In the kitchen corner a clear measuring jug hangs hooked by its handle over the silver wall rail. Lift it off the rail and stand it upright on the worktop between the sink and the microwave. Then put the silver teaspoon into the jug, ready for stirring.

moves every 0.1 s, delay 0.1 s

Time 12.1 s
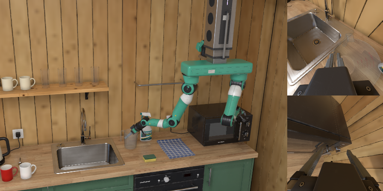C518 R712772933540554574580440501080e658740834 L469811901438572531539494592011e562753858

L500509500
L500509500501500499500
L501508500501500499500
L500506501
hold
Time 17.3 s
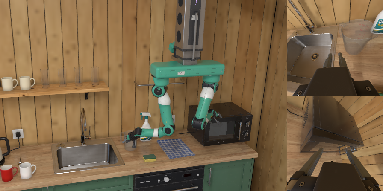C518 R654772915540554574580440500080e600740815 L465811879457563565588513545021e548756825

B500573499
B500575499
B500577499
B500578499
B500579500
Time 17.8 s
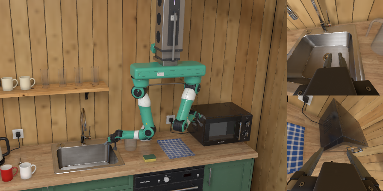C518 R615772902540554574580440500080e556740802 L425811867458563565588513545021e504756811

B500580500
B500580499
B500580499
B500580499
B500580499
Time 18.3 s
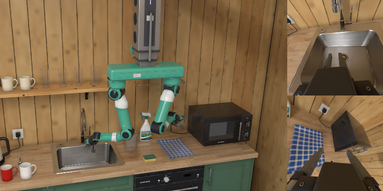C518 R580772891541554574580440500080e525740792 L390811857458563565588513545021e473756802

B500579499
B500577500
B500575500
B500574499
B500572499
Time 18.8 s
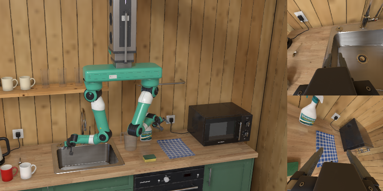C518 R541772880541554574580440500080e487740781 L352811846458563565588513545021e434756790

B500570499
B500567500
B500564500
B500561500
B500558499
